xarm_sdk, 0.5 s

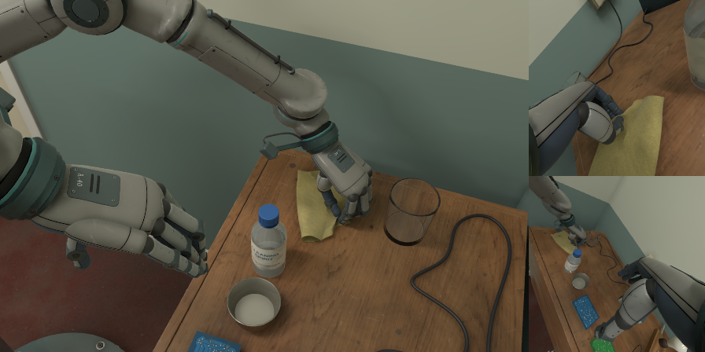R 499 0 291, 0 0 -100, 91 41 0, 93, tips 15 -10 122, 21 103 119, 4 105 123, -13 105 119, -28 101 98. L 672 320 13, 4 -1 -100, -90 44 -4, 1, tips 16 -44 117, 21 -59 121, 4 -62 121, -13 -62 120, -27 -64 108. Camera 694 -234 709, -18 64 -74, 96 27 -1
right.set_servo_cartesian([498.9, -0.4, 290.9, 180.0, 0.0, 114.3])
right.set_gripper_position(850)
right.move_thumb(14.8, -9.7, 122.0)
right.move_index(21.3, 103.4, 119.1)
right.move_middle(3.9, 105.1, 122.9)
right.move_ring(-12.6, 105.4, 119.5)
right.move_little(-28.4, 101.5, 98.4)
left.set_servo_cartesian([672.1, 319.8, 13.1, -177.8, 0.7, -115.9])
left.set_gripper_position(9)
left.move_thumb(16.4, -44.5, 116.6)
left.move_index(21.1, -59.0, 121.2)
left.move_middle(4.3, -61.9, 121.2)
left.move_ring(-12.6, -62.1, 119.6)
left.move_little(-27.0, -63.8, 107.7)

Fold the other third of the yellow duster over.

right.set_servo_cartesian([499.2, -0.1, 290.8, 180.0, 0.0, 114.3])
left.set_servo_cartesian([669.5, 321.2, 11.1, -178.0, 0.6, -115.9])
left.set_gripper_position(0)
left.move_thumb(17.0, -49.8, 116.3)
left.move_index(20.5, -53.0, 120.8)
left.move_middle(4.3, -58.0, 121.4)
left.move_ring(-12.5, -57.1, 119.6)
left.move_little(-28.0, -59.9, 107.7)
